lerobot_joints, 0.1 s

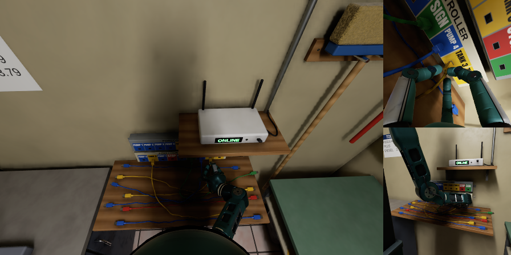R joints 37 10 68 62 -78 -21, 558 -119 957, 96 10 -26, 21 -86 47, 17, tips 0 -21 151, 7 4 151, -18 10 151. Torso joints 834. Base. Camera 109 -2 1733, 68 -2 -73, -3 -100 0
{"j1.pos": 36.7, "j2.pos": 9.5, "j3.pos": 67.8, "j4.pos": 61.7, "j5.pos": -77.7, "j6.pos": -20.6, "grip.pos": 11, "thumb_x.pos": 0.0, "thumb_y.pos": -20.8, "thumb_z.pos": 150.7, "index_x.pos": 7.4, "index_y.pos": 4.3, "index_z.pos": 150.9, "middle_x.pos": -18.0, "middle_y.pos": 10.4, "middle_z.pos": 151.2, "t1.pos": 833.6, "forward.pos": 0.0, "left.pos": 0.0, "turn_left.pos": 0.0}

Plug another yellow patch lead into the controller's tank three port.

{"j1.pos": 38.6, "j2.pos": 9.1, "j3.pos": 59.3, "j4.pos": 70.6, "j5.pos": -73.4, "j6.pos": -36.9, "grip.pos": 11, "thumb_x.pos": 0.0, "thumb_y.pos": -20.2, "thumb_z.pos": 152.4, "index_x.pos": 9.7, "index_y.pos": 5.8, "index_z.pos": 152.5, "middle_x.pos": -16.6, "middle_y.pos": 9.6, "middle_z.pos": 152.8, "t1.pos": 833.6, "forward.pos": 0.0, "left.pos": 0.0, "turn_left.pos": 0.0}
